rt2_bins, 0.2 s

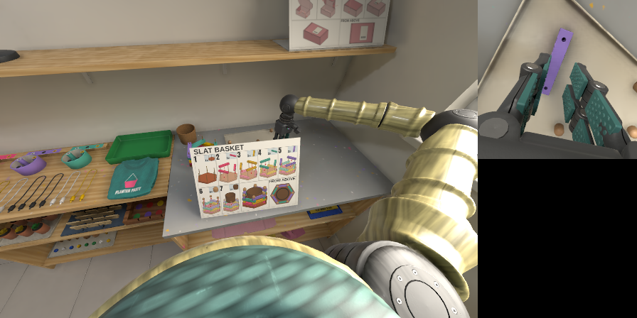R 668 -466 73, 0 0 -100, -21 98 0, 27. Base. Head -20 47. Camera 125 -29 658, 64 -23 -73, -34 -94 0

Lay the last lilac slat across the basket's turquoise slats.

0 128 124 128 129 128 119 193 128 128 128 128 128
